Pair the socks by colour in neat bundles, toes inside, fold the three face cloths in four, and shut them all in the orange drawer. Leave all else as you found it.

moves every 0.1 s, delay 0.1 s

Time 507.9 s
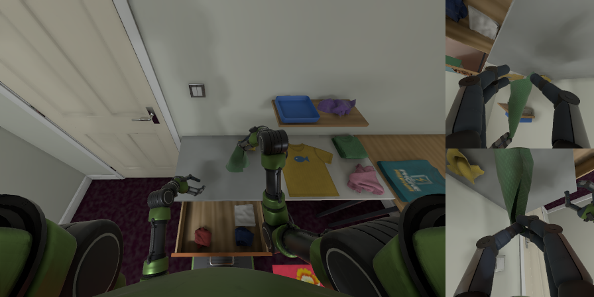C554 R522636358453582534441499419000t500498644i512503646m488505646e550653266 L469687327569567527454513588034t500526646i512475647m488475647e448648211 E500555

R502499504496519509500
R502500504495519510500
R502500503495519510500
R502500503495519510500
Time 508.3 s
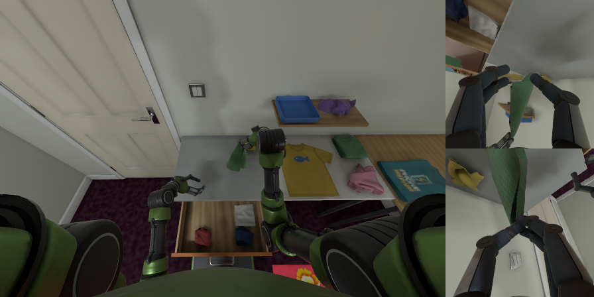C554 R523636359452578540426488434000t500498644i512503646m488505646e550653267 L469687327569567527454513588034t500526646i512475647m488475647e448648211 E500555

R502500504495519509500
R502500504495518509500
R502499504496518509500
R502499503496517508500
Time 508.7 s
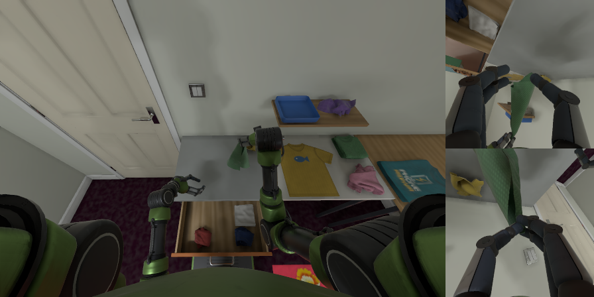C554 R524637361453576545417478449000t500498644i512503646m488505646e549652269 L469687327569567527454513588034t500526646i512475647m488475647e448648211 E500555

R501499502497514507500
R501500502497510505500
hold
hold
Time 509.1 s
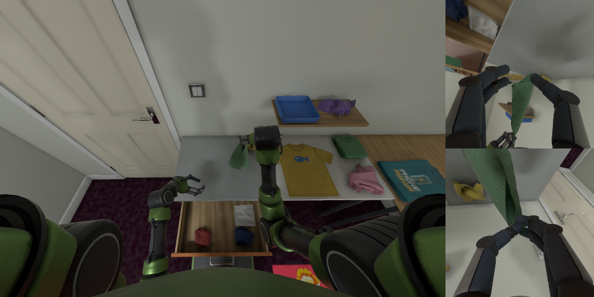C554 R524637362454574549412470464000t500498644i512503646m488505646e548652271 L469687327569567527454513588034t500526646i512475647m488475647e448648211 E500555

hold
hold
hold
hold
